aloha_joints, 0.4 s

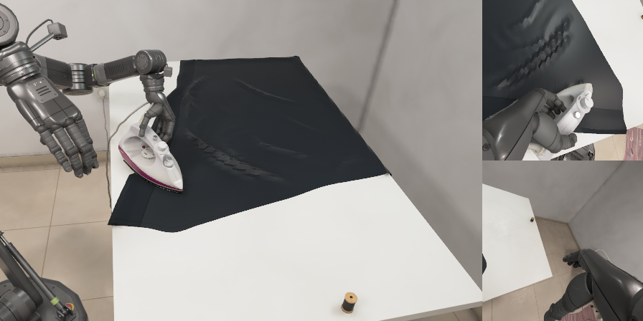R joints 120 9 -85 83 -98 92 -106, 481 50 379, 0 0 -100, 100 0 0, 96, tips 15 -12 123, 21 106 124, 4 106 125, -13 107 122, -28 104 102. L joints -24 52 49 112 81 -97 67, 293 455 105, 6 -78 -63, -51 -57 65, 46, tips 19 -13 124, 21 -72 125, 4 -77 125, -12 -73 122, -27 -75 109. Torso joints 323. Camera 1043 -326 854, -39 69 -61, 84 54 8
[-0.416, 0.902, 0.848, 1.954, 1.410, -1.694, 1.168, 0.48, 0.019, -0.013, 0.124, 0.021, -0.072, 0.125, 0.004, -0.077, 0.125, -0.012, -0.073, 0.122, -0.027, -0.075, 0.109, 2.100, 0.151, -1.492, 1.443, -1.710, 1.609, -1.856, 1.00, 0.015, -0.012, 0.123, 0.021, 0.106, 0.124, 0.004, 0.106, 0.125, -0.013, 0.107, 0.122, -0.028, 0.104, 0.102, 0.323]

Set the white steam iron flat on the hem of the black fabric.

[-0.422, 0.877, 0.808, 1.990, 1.374, -1.663, 1.188, 0.29, 0.016, -0.032, 0.122, 0.021, -0.068, 0.124, 0.004, -0.075, 0.124, -0.012, -0.072, 0.122, -0.028, -0.074, 0.109, 2.100, 0.147, -1.492, 1.437, -1.711, 1.608, -1.859, 1.00, 0.015, -0.012, 0.123, 0.021, 0.106, 0.124, 0.004, 0.106, 0.125, -0.013, 0.107, 0.122, -0.028, 0.104, 0.102, 0.322]
